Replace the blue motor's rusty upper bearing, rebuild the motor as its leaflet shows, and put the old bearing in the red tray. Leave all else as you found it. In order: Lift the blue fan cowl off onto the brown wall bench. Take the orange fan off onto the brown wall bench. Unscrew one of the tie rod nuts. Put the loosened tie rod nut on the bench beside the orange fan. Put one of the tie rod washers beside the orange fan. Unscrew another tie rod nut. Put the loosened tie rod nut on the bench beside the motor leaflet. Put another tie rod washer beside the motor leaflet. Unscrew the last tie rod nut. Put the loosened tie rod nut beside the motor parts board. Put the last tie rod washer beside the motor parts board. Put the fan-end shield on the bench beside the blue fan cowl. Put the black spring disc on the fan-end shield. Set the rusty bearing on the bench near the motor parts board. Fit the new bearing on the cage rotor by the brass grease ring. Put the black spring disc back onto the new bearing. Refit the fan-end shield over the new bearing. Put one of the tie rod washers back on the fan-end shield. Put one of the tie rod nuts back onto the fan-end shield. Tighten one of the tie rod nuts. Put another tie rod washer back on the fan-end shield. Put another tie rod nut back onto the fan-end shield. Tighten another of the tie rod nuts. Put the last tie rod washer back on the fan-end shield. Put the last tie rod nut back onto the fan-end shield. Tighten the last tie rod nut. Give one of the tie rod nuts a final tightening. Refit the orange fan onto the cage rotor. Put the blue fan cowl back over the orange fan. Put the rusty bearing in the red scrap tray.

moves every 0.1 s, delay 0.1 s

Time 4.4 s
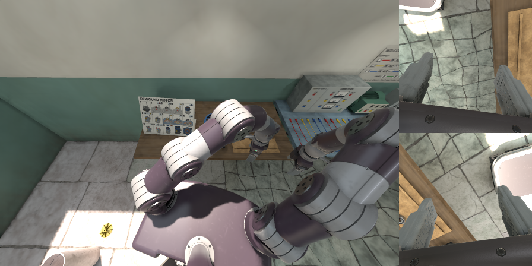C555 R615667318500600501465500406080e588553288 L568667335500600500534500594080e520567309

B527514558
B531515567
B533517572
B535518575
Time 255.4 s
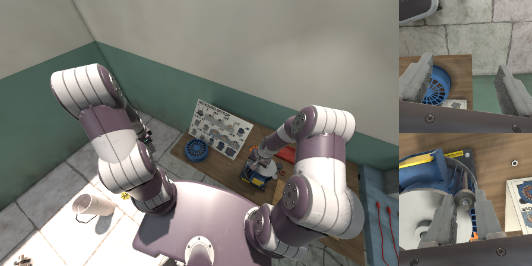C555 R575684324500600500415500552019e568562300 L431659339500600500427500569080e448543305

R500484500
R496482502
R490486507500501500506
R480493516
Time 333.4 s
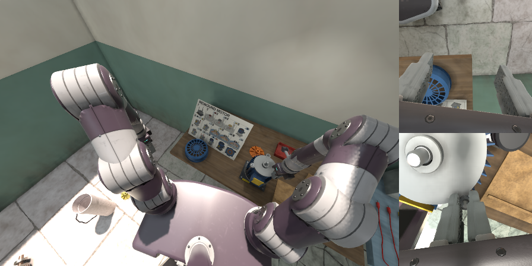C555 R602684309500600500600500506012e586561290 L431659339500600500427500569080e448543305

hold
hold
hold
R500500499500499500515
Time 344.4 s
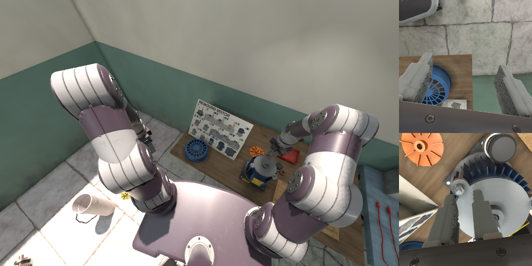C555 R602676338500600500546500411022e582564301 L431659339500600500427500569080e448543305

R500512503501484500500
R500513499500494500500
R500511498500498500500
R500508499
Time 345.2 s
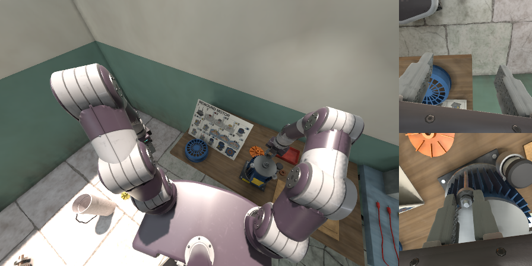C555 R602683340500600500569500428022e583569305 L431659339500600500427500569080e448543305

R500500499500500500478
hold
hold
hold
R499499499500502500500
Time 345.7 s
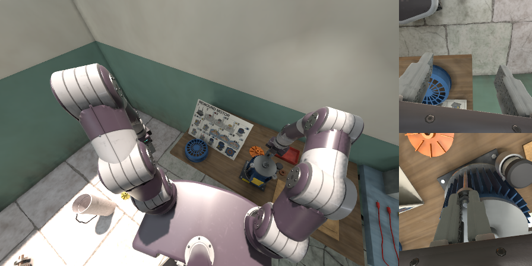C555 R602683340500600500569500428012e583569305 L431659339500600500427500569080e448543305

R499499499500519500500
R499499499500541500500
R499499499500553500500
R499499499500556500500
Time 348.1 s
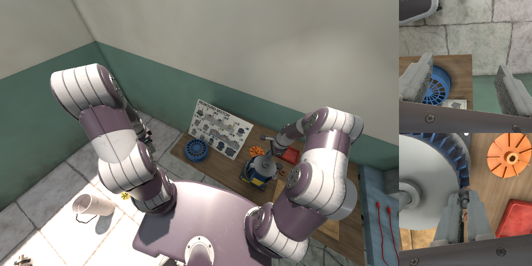C555 R602684340500600500523500597012e583569305 L431659339500600500427500569080e448543305

R499498499501526500500
R499498499501526501500
R499498499500526501500
R499498499500525500500
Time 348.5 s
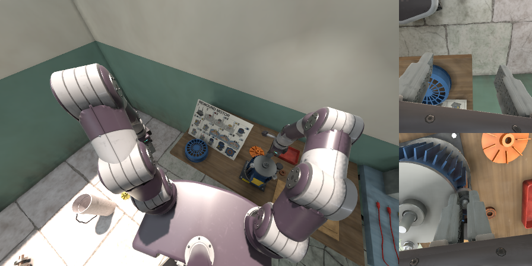C555 R602684340500600500557500582012e583569305 L431659339500600500427500569080e448543305

R499498499500521500500
R499499499500497500500
hold
hold
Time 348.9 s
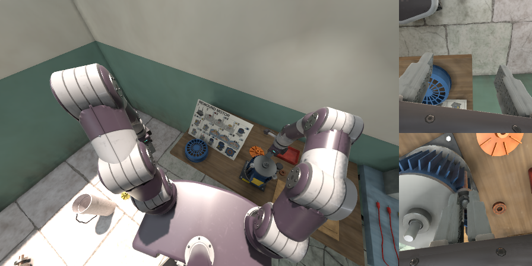C555 R602684340500600500567500574012e583569305 L431659339500600500427500569080e448543305

hold
hold
R500499499500499500515
R500499499500499500510
hold
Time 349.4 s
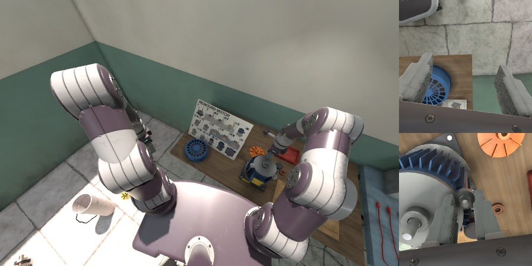C555 R602684340500600500566500575027e583569305 L431659339500600500427500569080e448543305

hold
R500498499
R500492499
R500484500501499500500
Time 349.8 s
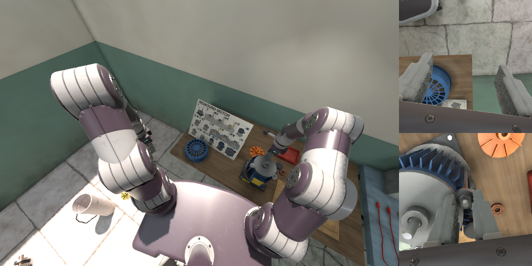C555 R602683340500600500566500575022e583569305 L431659339500600500427500569080e448543305

R501479505501494500500
R502480512500487500522
R504487524499476500500
R506495534499467500500
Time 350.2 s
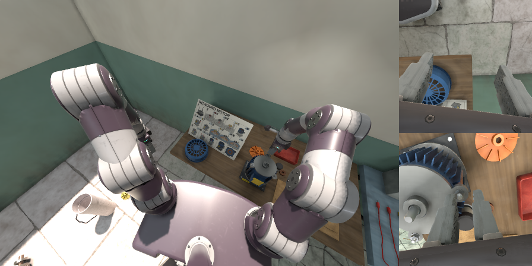C555 R603675344500600500555500584022e582565303 L431659339500600500427500569080e448543305

R507508537500460500500
R507521535501456500500
R506534528501454500500
R504543522501454500500
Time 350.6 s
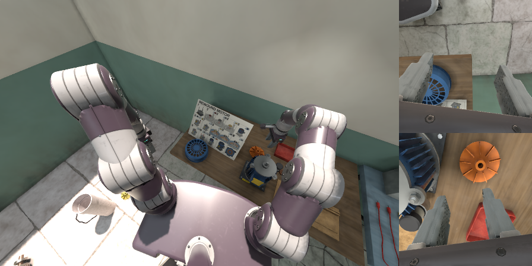C555 R605681359500600499497501600044e583575311 L431659339500600500427500569080e448543305

R503551516501464500500
R502556511501477500500
R501555507501489499500
R501551504
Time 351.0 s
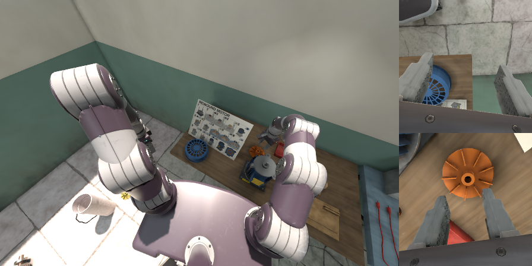C555 R606703366499600499453501588044e586596319 L431659339500600500427500569080e448543305

R500540501
R500528499
R500515499
R500505499
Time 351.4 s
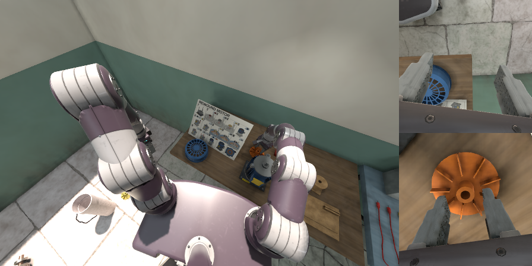C555 R606718367500600499452501588044e586612321 L431659339500600500427500569080e448543304

R500500499501500500500
hold
hold
R500506499
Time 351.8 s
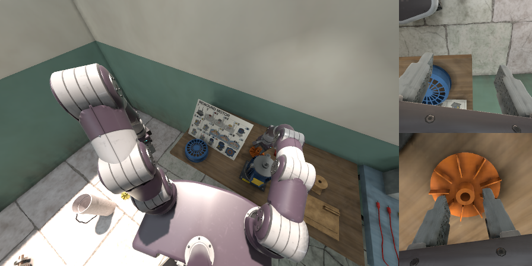C555 R606719367500600500452500588044e586613322 L431659339500600500427500569080e448543305

R500513499
R500514499
R500511499
R500506499
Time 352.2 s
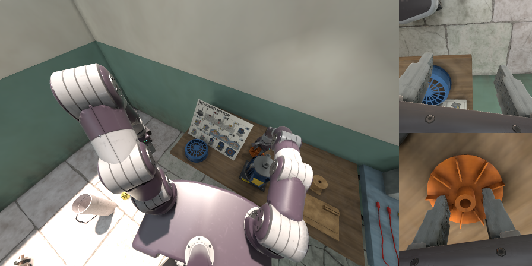C555 R606724367500600500452500588044e586618321 L431659339500600500427500569080e448543305

R500502499500500500474
hold
hold
hold
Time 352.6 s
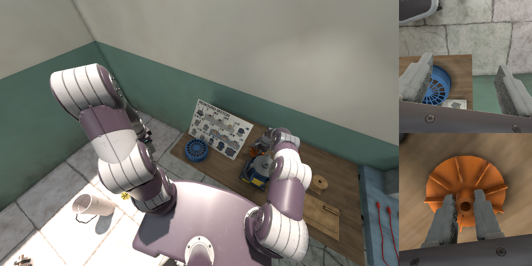C555 R607725367500600500452500588024e586620321 L431659339500600500427500569080e448543305

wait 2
R500497499501500500490
R500490499
R500481499500500500500
R499472498
R499463498
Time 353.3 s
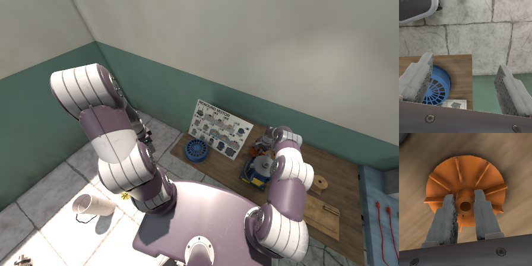C555 R607722367500600501452499588024e586616321 L431659339500600500427500569080e448543305

R499452497
R499443496
R498439493
R497437490
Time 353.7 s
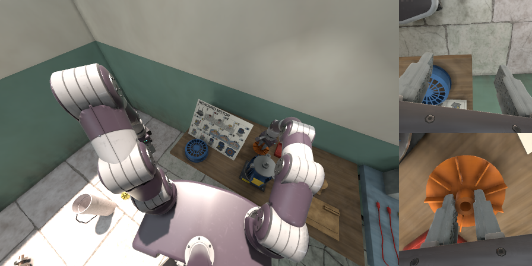C555 R606703366500600501452499588024e585597320 L431659339500600500427500569080e448543305

R496437487
R495438484
R494442478
R492445471
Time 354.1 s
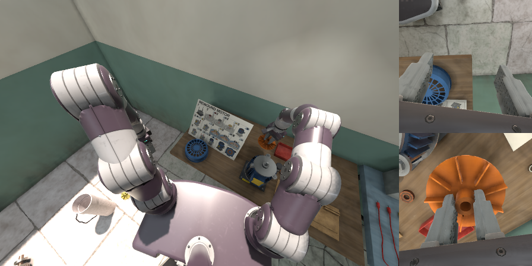C555 R605676362500600501452499588024e582575312 L431659339500600500427500569080e448543305

R489454464
R486466457
R484483451
R484497448
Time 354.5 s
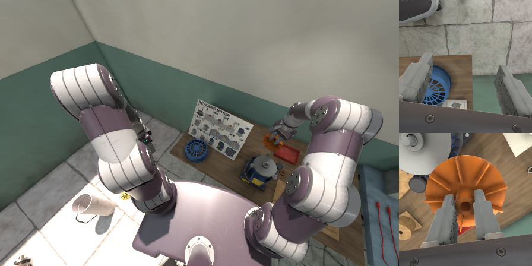C555 R600657347500600501452499588024e577557298 L431659339500600500427500569080e448543305

R485510453
R488518461
R492519473
R495517484
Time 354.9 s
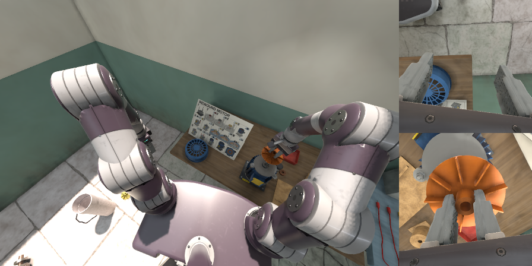C555 R594660329500600501452499588024e574551288 L431659339500600500427500569080e448543305

R498513493
R499509497
R500507499
R500505499
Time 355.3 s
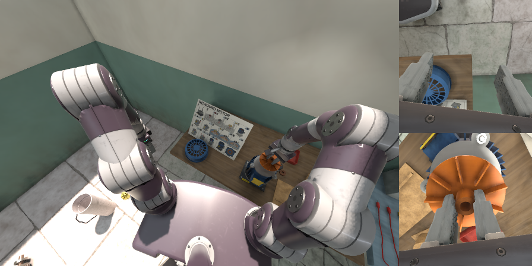C555 R593667324500600500452500588024e574552289 L431659339500600500427500569080e448543305

R500502499
hold
hold
R499503499
R499507499
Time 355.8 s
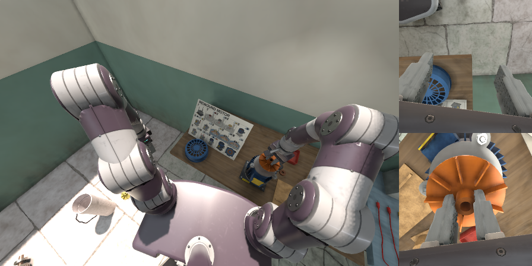C555 R593668324500600500452500588024e575553290 L431659339500600500427500569080e448543305

R499508499
R500507498
R500508498
R500510499
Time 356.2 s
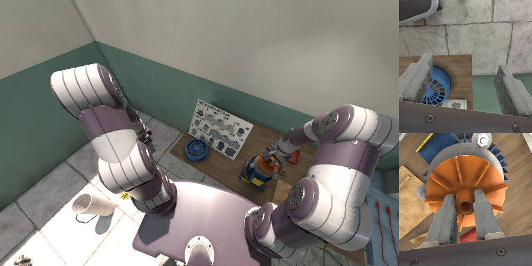C555 R593671324500600500452500588024e576555292 L431659339500600500427500569080e448543305

R500509499
R500507499
R500505499
R500504498
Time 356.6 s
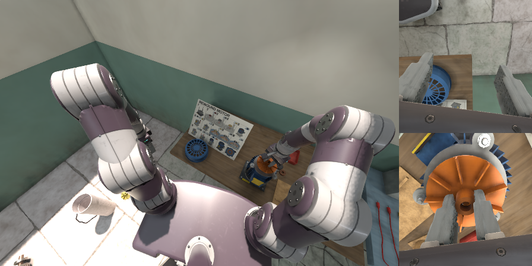C555 R593676324500600500452500588024e577558294 L431659339500600500427500569080e448543305

hold
hold
R500501499
hold
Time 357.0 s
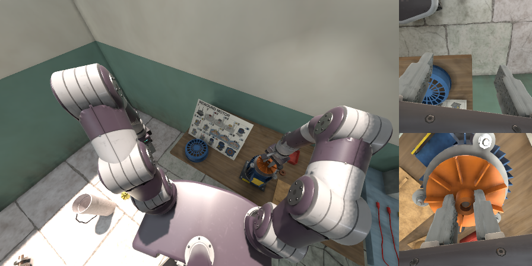C555 R593676324500600500452500588024e577558294 L431659339500600500427500569080e448543305

R501499499
hold
hold
hold
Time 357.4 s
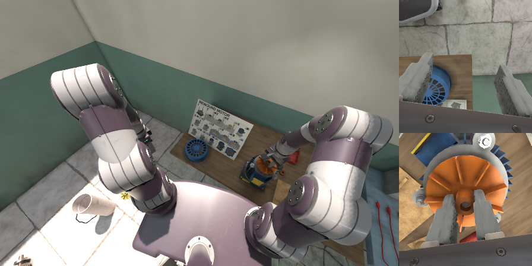C555 R593676324500600500452500588024e577558294 L431659339500600500427500569080e448543305

R500500499500500500520
hold
hold
hold
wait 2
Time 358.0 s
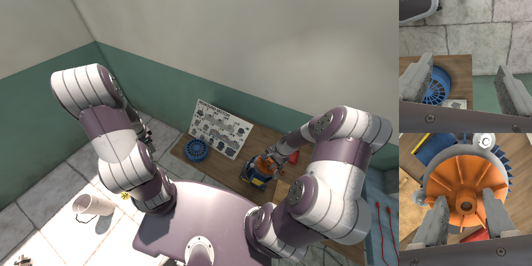C555 R593676324500600500452500588044e577558294 L431659339500600500427500569080e448543305

hold
R500490499 L508506506500504500500
R498480499500498500536 L516515514500509500500
R492477503500494500500 L524524522500515500500
R484481507500488500500 L530530527500521500500
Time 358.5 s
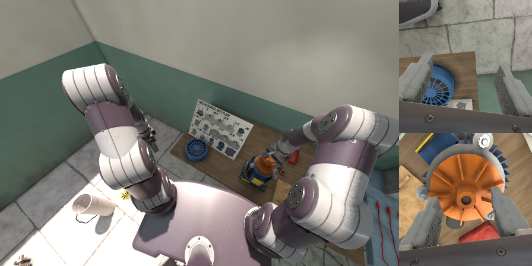C555 R592671324500600500450500586078e576556292 L436663344500600500434500575080e448545309

R471488513500480500500 L535534532501527500500
R459496519500473500500 L537537533501532499500
R450505523500465500500 L537538533501534499500
R446512524500459501500 L537538533501534499500
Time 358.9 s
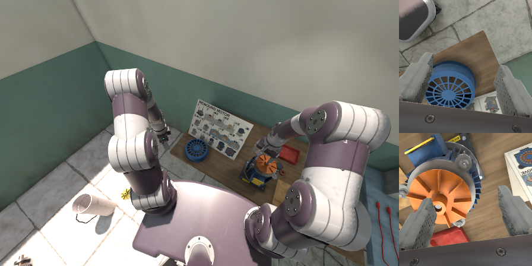C555 R578667331501600500425501566080e568553292 L450679357500600499470501595080e454556326

R445517524500455501500 L536540532501533499500
R446520524501453501500 L535541530501531499500
R446523523501452501500 L531540527502527499500
R447525523500452501500 L526538523502522500500
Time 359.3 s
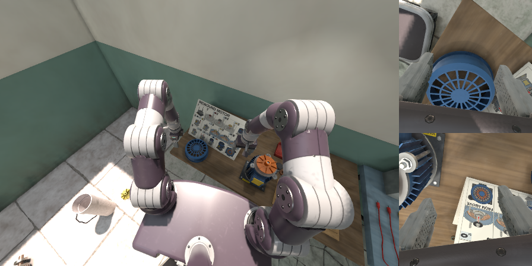C555 R555675341501600500400501505080e556559301 L465696371500600498516502599080e463573340

R448527522500451501500 L517532514502515500500
R450529522501452501500 L509525506501509499500
R451532521501455501500 L504514502501504499500
R454535520501458501500
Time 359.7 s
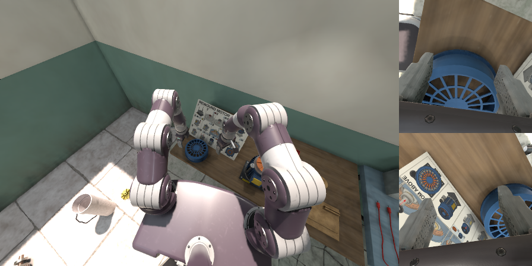C555 R534687350501600499421501439080e543571311 L471709376500600499535501594080e468587347

R460538517501464501500
R468538513501471501500
R480533508501480501500
R492525503501488501500
